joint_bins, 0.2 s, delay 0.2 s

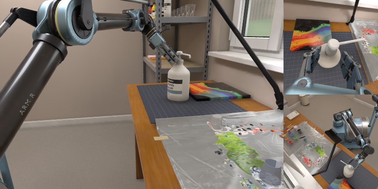R joints -107 49 87 -42 83 81, 140 956 221, 59 31 -75, 47 -88 0, 70. Camera 644 48 353, -59 75 -30, 79 62 -2

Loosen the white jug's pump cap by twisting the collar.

128 128 128 128 128 128 150
